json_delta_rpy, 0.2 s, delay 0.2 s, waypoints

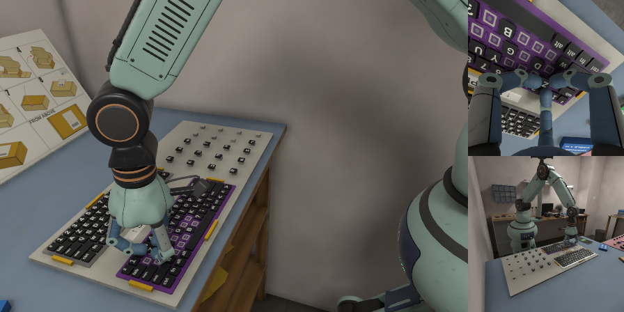R 451 198 17, 0 0 -100, -3 100 0, 13, tips 0 -15 132, 13 7 133, -12 7 133. Base. Camera 180 513 435, 31 -80 -52, -94 -35 -2

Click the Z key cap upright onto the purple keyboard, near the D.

{"arm": {"position": {"x": 0.0, "y": 0.0, "z": -2.0}, "rotation": {"roll": 0.0, "pitch": 0.2, "yaw": -0.4}, "grip": 0.07, "thumb": {"thumb_x": 0.0, "thumb_y": 0.0, "thumb_z": -0.5}, "index": {"index_x": -1.5, "index_y": -0.5, "index_z": -0.5}, "middle": {"middle_x": 1.5, "middle_y": -0.5, "middle_z": -0.5}}, "base": {"forward": -0.3, "left": 0.3, "turn_left": 0.0}}
